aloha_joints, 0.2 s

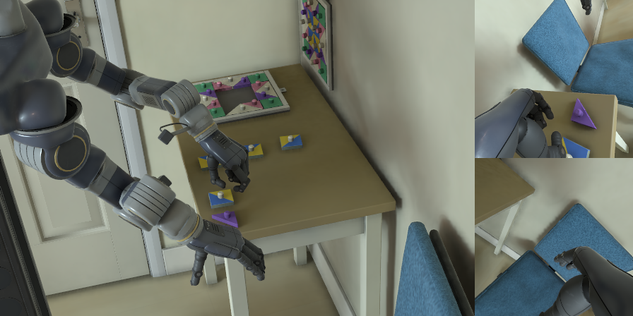R joints -36 35 91 133 -4 -111 -64, 342 -319 92, 0 0 -100, 100 0 0, 96, tips 15 -12 123, 21 106 124, 4 106 125, -13 107 122, -28 104 102. L joints 40 48 -90 112 36 -67 22, 414 0 51, 3 -3 -100, -69 72 -4, 12, tips 17 -28 107, 17 -66 108, 7 -43 74, -10 -40 66, -22 -39 59. Torso joints 528. Base. Camera 226 -1346 1001, 13 83 -54, 97 -21 -9
[0.698, 0.831, -1.572, 1.951, 0.623, -1.177, 0.376, 0.12, 0.017, -0.028, 0.107, 0.017, -0.066, 0.108, 0.007, -0.043, 0.074, -0.010, -0.040, 0.066, -0.022, -0.039, 0.059, -0.636, 0.620, 1.590, 2.315, -0.068, -1.946, -1.109, 1.00, 0.015, -0.012, 0.123, 0.021, 0.106, 0.124, 0.004, 0.106, 0.125, -0.013, 0.107, 0.122, -0.028, 0.104, 0.102, 0.528, 0.000, 0.000, 0.000]

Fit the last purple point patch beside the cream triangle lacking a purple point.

[0.588, 0.802, -1.573, 1.914, 0.572, -1.167, 0.404, 0.12, 0.017, -0.028, 0.107, 0.017, -0.066, 0.108, 0.007, -0.043, 0.074, -0.010, -0.040, 0.066, -0.022, -0.039, 0.059, -0.637, 0.619, 1.592, 2.315, -0.067, -1.945, -1.109, 1.00, 0.015, -0.012, 0.123, 0.021, 0.106, 0.124, 0.004, 0.106, 0.125, -0.013, 0.107, 0.122, -0.028, 0.104, 0.102, 0.528, 0.000, 0.000, 0.000]
